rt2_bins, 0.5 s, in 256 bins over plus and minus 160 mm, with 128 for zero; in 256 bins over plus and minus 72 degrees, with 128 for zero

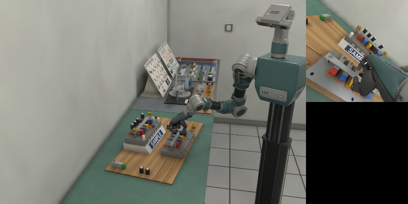R 268 -434 92, -3 0 -100, 41 -91 -1, 12, tips 17 28 106, 18 65 108, 7 45 64, -10 42 56, -22 42 51. Base. Camera 1581 572 959, -69 -62 -38, -67 74 -1

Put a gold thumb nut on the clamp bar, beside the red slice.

0 84 118 143 128 127 148 205 127 123 129 127 131 128 128 127 133 128 127 133 129 126 133 128 128 128
